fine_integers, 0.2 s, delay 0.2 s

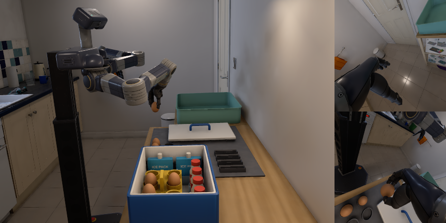R 362 -126 232, 0 0 -100, -40 92 0, 35, tips 15 21 124, 25 71 126, 6 70 125, -10 43 56, -22 42 51. L 162 628 273, 0 0 -100, -71 -71 0, 96, tips 15 12 123, 21 -106 124, 4 -106 125, -13 -107 122, -28 -104 102. Base. Camera 200 -1626 612, 14 95 -27, 99 -16 -4
36175,-12568,23230,6402,-30747,58,3498,1472,2078,12435,2455,7114,12568,578,7040,12508,-987,4327,5649,-2176,4177,5081,16207,62810,27285,28999,-12000,33,9600,1507,1203,12308,2109,-10568,12423,401,-10622,12529,-1252,-10688,12155,-2813,-10439,10221,0,0,0

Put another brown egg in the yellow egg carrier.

34857,-20791,24089,4131,-31123,61,2012,1570,3080,12245,2370,6501,12450,577,6704,12398,-995,4332,5657,-2107,4098,5131,16167,62820,27283,29010,-12003,36,9600,1507,1202,12308,2109,-10568,12423,401,-10622,12529,-1252,-10688,12155,-2814,-10439,10221,2,6,4
